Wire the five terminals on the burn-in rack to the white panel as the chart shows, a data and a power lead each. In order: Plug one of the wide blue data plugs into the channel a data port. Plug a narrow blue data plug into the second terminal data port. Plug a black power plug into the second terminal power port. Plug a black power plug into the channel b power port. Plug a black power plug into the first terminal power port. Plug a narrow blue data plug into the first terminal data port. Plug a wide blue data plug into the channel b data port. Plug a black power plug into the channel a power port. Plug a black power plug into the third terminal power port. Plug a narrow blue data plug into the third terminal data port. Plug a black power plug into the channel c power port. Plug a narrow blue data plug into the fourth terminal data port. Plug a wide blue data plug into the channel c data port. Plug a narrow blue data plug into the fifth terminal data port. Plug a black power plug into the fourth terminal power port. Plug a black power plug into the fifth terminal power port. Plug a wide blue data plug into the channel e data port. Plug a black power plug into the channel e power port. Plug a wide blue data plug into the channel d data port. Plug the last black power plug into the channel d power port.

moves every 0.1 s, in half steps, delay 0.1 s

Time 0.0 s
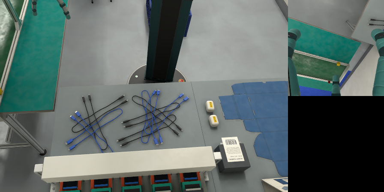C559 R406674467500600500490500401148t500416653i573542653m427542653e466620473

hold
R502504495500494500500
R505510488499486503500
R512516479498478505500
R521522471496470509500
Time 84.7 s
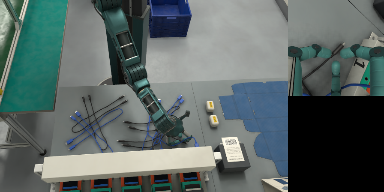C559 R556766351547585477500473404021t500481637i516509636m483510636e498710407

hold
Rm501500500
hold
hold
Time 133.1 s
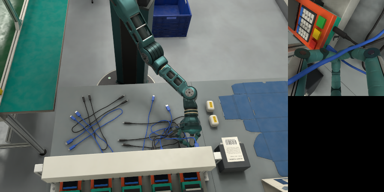C559 R561758341504584446500554584001t500496633i510506637m490506636e516709436

R498498475500500488500
R498500475499500492500
R497502477500502502500
R499500482499502510500
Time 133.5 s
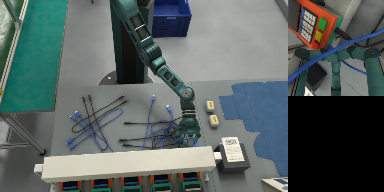C559 R561758340510584446503554584002t500496633i510506636m490506636e515709435

R500500488498500514500
R501502496498500514500
R500502502
R499502506499500504500t500504498m511494493
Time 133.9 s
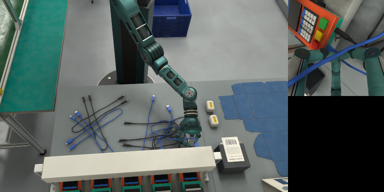C559 R561758340501584445499555584001t500496633i510506637m490506636e517707435

R497502506
R497500506
hold
R500500502t500505497
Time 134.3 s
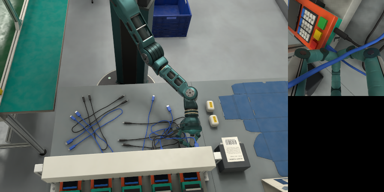C559 R561759340501583445498555583001t500495634i509505637m491505637e517708436

hold
R500500502
hold
Rt500500498i493496493m506497494
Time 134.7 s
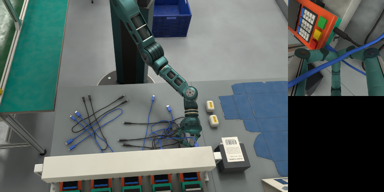C559 R561759341501583445498555583001t500495634i509505637m491505637e517708436

R500498502t500490502i503502497m497502498
Rt500483504i509505499m491505500
Rt500484504i511506500m490506501
Rt500491500
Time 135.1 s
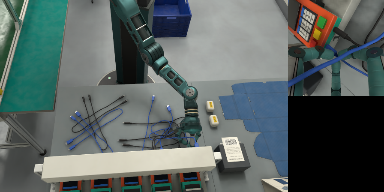C559 R561758341501584445498555584020t500481638i515509636m484509636e517708436

Rt500497499i504502501
hold
R498500500
R497494504
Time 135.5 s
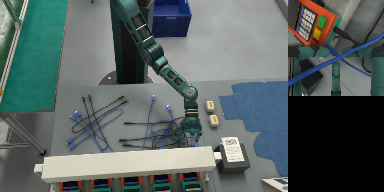C559 R561758341501584445498555584028t500478636i519511636m481511637e517708436

R498488512
R499474520
R498466526
R497476518
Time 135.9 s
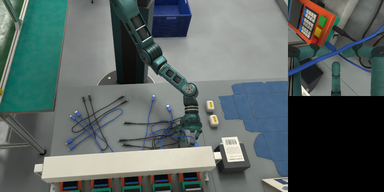C559 R560754345501584445498555583028t500478636i519511637m481511637e515713440

hold
R500498500
hold
Rt500499500i501501500m499501500
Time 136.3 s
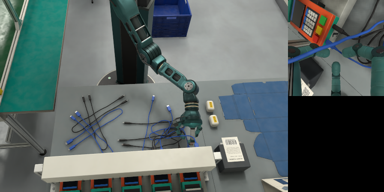C559 R560753345501584445498555584028t500478636i519511637m481511637e515714441

R499496504495498495500t500492500i506504500m494503500
R499490510489494490500t500486502i511506503m490506503
R496486516482488487500t500481508i514508510m486508510
R495480519476484486500t500480511i511506510
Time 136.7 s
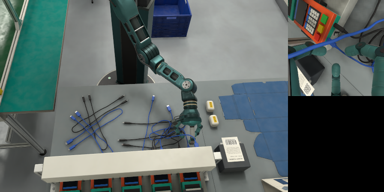C559 R560751347508579439498561579051t500465640i529517640m471517641e511719445

R493476523474480486500t500487507
R492474525474478486500t500497501
R494476525474476486500t500505497
R494476523473476488500t500507497
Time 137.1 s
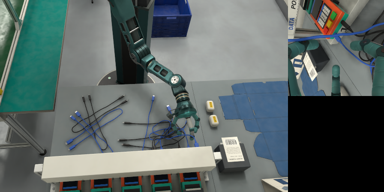C559 R560745352526565428493575565067t500455646i535520647m465520647e501729454

R494476523475474492500t500504500
R496476524477472494500t500502502
R495476521479470495500t500501503
R495476521478470497500
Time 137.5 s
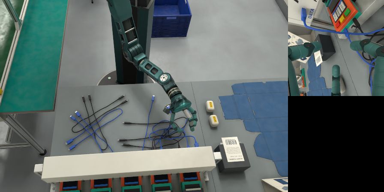C559 R560740357544550425485586549064t500460646i535520647m465520647e492734461

R493474517480474497500
R496482516486478500500
R498486514490480501500
R498484516490476502500
